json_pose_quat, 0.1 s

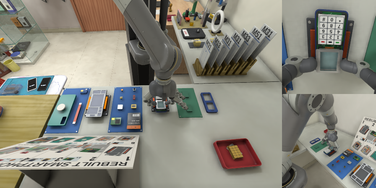R 485 -92 43, 3 3 -100, 31 95 4, 39, tips 0 -33 158, 30 116 165, 0 29 160, -30 116 164. Base. Camera 777 -278 586, -57 17 -80, 33 94 -4
{"arm": {"position": [0.485, -0.092, 0.043], "rotation": [0.011, 0.160, 0.987, 0.016], "gripper": 0.039, "thumb": [0.000, -0.033, 0.158], "index": [0.030, 0.116, 0.165], "middle": [0.000, 0.029, 0.160], "ring": [-0.030, 0.116, 0.164]}, "base": [0.000, 0.000, 0.000]}

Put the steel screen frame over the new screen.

{"arm": {"position": [0.485, -0.092, 0.039], "rotation": [0.010, 0.160, 0.987, 0.021], "gripper": 0.036, "thumb": [0.000, -0.032, 0.158], "index": [0.030, 0.120, 0.161], "middle": [0.000, 0.027, 0.159]}}
